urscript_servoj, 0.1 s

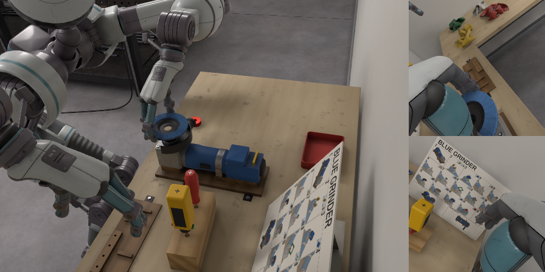R joints 33 91 42 100 91 -92 11, 589 -619 312, 0 0 -100, 100 0 0, 119, tips 21 -14 152, 34 129 154, 9 130 155. L joints 134 21 -77 112 107 -64 -7, 528 -194 174, -1 -1 -100, 16 99 -1, 97, tips 23 -3 154, 33 -117 157, 9 -124 154. Torso joints 273. Base. Camera 909 -952 817, -25 72 -65, 96 25 -9
servoj([0.5758, 1.5858, 0.7362, 1.7532, 1.5870, -1.5971, 0.1928]) # right
rq_move(0) # right
set_thumb([0.021, -0.014, 0.152]) # right
set_index([0.034, 0.129, 0.154]) # right
set_middle([0.009, 0.130, 0.155]) # right
servoj([2.3397, 0.3680, -1.3475, 1.9499, 1.8711, -1.1226, -0.1223]) # left
rq_move(47) # left
set_thumb([0.023, -0.003, 0.154]) # left
set_index([0.033, -0.117, 0.157]) # left
set_middle([0.009, -0.124, 0.154]) # left
set_torso([0.273])
set_base([0.000, 0.000, 0.0000])

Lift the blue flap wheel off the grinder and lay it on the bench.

servoj([0.5752, 1.5845, 0.7356, 1.7543, 1.5860, -1.5967, 0.1931]) # right
set_index([0.033, 0.130, 0.154]) # right
servoj([2.3510, 0.3676, -1.3467, 1.9450, 1.8836, -1.1248, -0.1242]) # left
rq_move(78) # left
set_thumb([0.023, -0.029, 0.154]) # left
set_index([0.033, -0.112, 0.158]) # left
set_middle([0.009, -0.105, 0.154]) # left
set_torso([0.274])
set_base([0.000, 0.000, 0.0005])
